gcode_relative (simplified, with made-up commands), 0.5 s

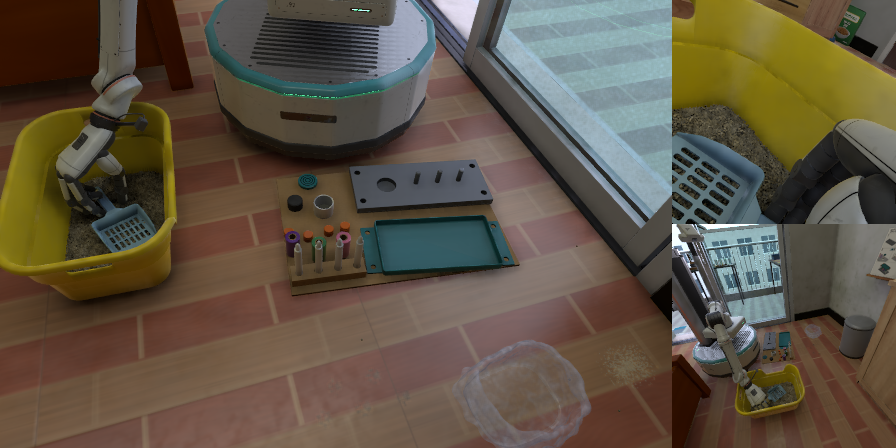R 543 -470 41, 22 9 -97, 75 -65 11, 39, tips 17 18 176, 30 77 178, 6 79 178, -15 58 154, -32 63 143. Base. Camera 1213 119 895, -62 -2 -78, -9 100 4

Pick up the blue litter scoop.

G91 G1 X0.0 Y0.0 Z0.0 A0.0 B0.0 C0.0 S8.9
M100 (thumb) 3.7 34.2 -1.1
M100 (ring) -0.4 1.7 3.1
